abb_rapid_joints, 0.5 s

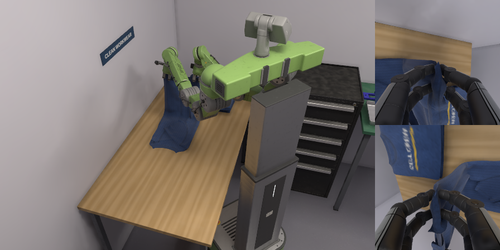R joints -25 18 54 57 105 143 5, 617 -31 305, 38 -15 -91, -62 69 -37, 0, tips 18 -9 147, 18 7 145, -18 8 144, -18 -10 145. L joints -6 39 31 51 150 107 -70, 768 110 304, 52 -13 -84, 59 -65 47, 0, tips 18 7 147, 18 -10 147, -18 -13 145, -18 4 146. Torso joints 767. Base. Camera -866 847 1344, 68 -36 -63, -50 -87 -4
T_ROB_R: MoveAbsJ [-25.0,17.6,53.9,57.2,105.3,143.0,5.2], vmax, fine, tool0;
T_ROB_R: g_MoveTo 0.5;
T_ROB_R: Set_thumb [18.3,-9.0,147.0];
T_ROB_R: Set_index [18.4,7.5,144.8];
T_ROB_R: Set_middle [-18.4,8.3,143.8];
T_ROB_R: Set_ring [-18.4,-10.2,145.5];
T_ROB_L: MoveAbsJ [-5.8,38.6,30.7,51.1,150.5,106.7,-70.4], vmax, fine, tool0;
T_ROB_L: g_MoveTo 0.2;
T_ROB_L: Set_thumb [18.5,6.6,147.4];
T_ROB_L: Set_index [18.4,-9.7,146.7];
T_ROB_L: Set_middle [-18.4,-13.3,144.9];
T_ROB_L: Set_ring [-18.4,4.1,146.4];
Set_torso [767.3];
Set_base [0.0,0.0,0.0];

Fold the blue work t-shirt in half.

T_ROB_R: MoveAbsJ [-28.8,15.5,53.9,56.0,104.8,147.7,7.4], vmax, fine, tool0;
T_ROB_R: g_MoveTo 0.0;
T_ROB_R: Set_thumb [18.2,15.5,133.1];
T_ROB_R: Set_index [18.4,-21.8,127.5];
T_ROB_R: Set_middle [-18.4,-17.2,129.6];
T_ROB_R: Set_ring [-18.4,18.4,129.1];
T_ROB_L: MoveAbsJ [-2.2,33.3,34.6,51.5,147.1,115.6,-79.6], vmax, fine, tool0;
T_ROB_L: g_MoveTo 0.0;
T_ROB_L: Set_thumb [18.6,-19.3,132.3];
T_ROB_L: Set_index [18.4,24.6,126.0];
T_ROB_L: Set_middle [-18.4,15.8,129.6];
T_ROB_L: Set_ring [-18.4,-26.3,126.1];
